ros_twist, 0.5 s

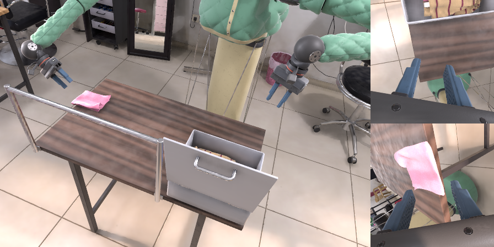R 766 -466 830, -21 73 -64, 19 -62 -76, 55. L 494 437 1071, 15 -14 -98, -9 -99 13, 36. Camera 1330 587 1653, -62 -38 -69, -60 80 10

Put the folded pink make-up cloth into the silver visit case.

right_twist: {linear: {x: 0.001, y: -0.004, z: -0.063}, angular: {x: 0.39, y: 0.12, z: 0.00}}
right_gripper: {position: 0.055}
left_twist: {linear: {x: 0.000, y: 0.000, z: 0.000}, angular: {x: 0.00, y: 0.00, z: 0.00}}
left_gripper: {position: 0.036}
